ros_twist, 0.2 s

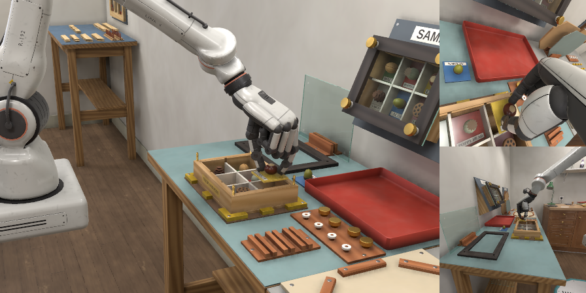R 591 -224 93, -1 1 -100, 71 -70 -1, 13, tips 21 43 176, 22 91 178, 9 64 89, -15 61 79, -31 60 72. Base. Camera 19 -1267 555, 37 87 -33, 92 -39 1

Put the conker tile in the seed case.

twist: {linear: {x: -0.001, y: 0.000, z: -0.019}, angular: {x: 0.00, y: 0.00, z: 0.00}}
gripper: {position: 0.000}
thumb: {thumb_x: 0.000, thumb_y: 0.000, thumb_z: 0.000}
index: {index_x: 0.000, index_y: 0.000, index_z: 0.000}
middle: {middle_x: 0.000, middle_y: 0.000, middle_z: 0.000}
ring: {ring_x: 0.000, ring_y: 0.000, ring_z: 0.000}
little: {little_x: 0.000, little_y: 0.000, little_z: 0.000}
cmd_vel: {linear: {x: 0.000, y: 0.000}, angular: {z: 0.00}}
